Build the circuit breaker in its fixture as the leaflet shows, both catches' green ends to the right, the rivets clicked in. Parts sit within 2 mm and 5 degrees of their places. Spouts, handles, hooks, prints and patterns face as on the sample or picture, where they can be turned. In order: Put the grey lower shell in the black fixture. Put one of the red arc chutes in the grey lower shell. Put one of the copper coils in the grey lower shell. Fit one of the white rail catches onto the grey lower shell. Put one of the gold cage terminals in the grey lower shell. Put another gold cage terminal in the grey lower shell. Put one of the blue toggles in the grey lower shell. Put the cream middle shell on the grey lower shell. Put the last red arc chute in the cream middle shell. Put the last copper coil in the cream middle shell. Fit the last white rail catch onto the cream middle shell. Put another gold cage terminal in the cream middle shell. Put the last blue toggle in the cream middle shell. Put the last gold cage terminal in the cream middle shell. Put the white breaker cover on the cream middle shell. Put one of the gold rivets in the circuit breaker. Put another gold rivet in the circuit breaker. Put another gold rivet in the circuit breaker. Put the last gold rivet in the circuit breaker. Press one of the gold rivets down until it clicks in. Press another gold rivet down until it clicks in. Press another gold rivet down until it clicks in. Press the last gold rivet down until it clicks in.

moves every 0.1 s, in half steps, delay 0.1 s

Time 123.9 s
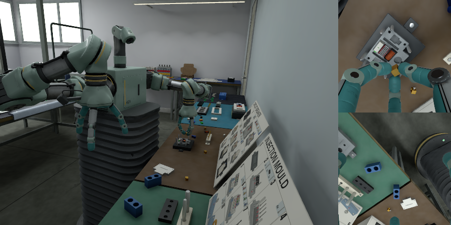C515 R449561403500600500493500600142t500418647i571541647m429541647e385532405 L525602524500600500553500585012t500515646i512493646m488493646e552556586

L481544541501462502500
L492536517
L495522508
hold
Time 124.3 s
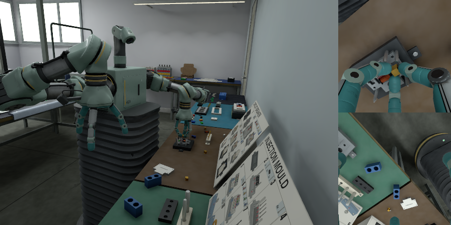C515 R449561403500600500493500600142t500418647i571541647m429541647e385532405 L522608531500600500532500595012t500515646i512493646m488493646e551564593

hold
hold
L498500501500498500500
L500502500500496500500
L500504500
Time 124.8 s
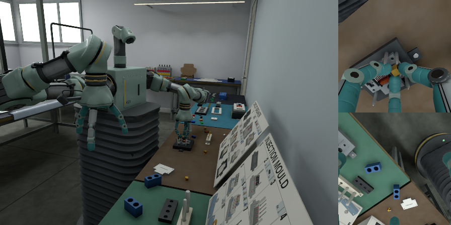C515 R449561403500600500493500600142t500418647i571541647m429541647e385532405 L522609531500600500532500595012t500515646i512493646m488493646e550565593

L500504500
L498504501
L499504503
hold
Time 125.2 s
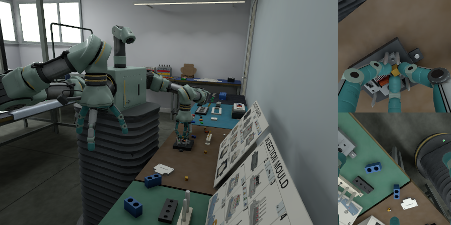C515 R449561403500600500493500600142t500418647i571541647m429541647e385532405 L522610531500600500531500595012t500515646i512493646m488493646e550566593

L499500503
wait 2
Lm501500500
Lt500501500i499500500m501500500
L499490503t500502500i501499500m499499500
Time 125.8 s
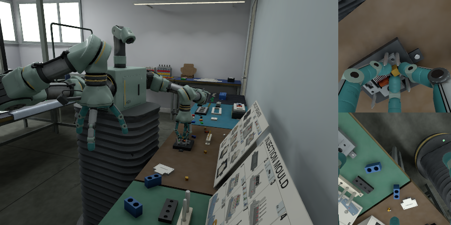C515 R449561403500600500493500600142t500418647i571541647m429541647e385532405 L522611531500600500531500595012t500515646i512493646m488493646e550566593

L499478503
L499462503
L500450500499502498500t500499500i501499500m498499500
L507448493500510500500t500499500i501499500
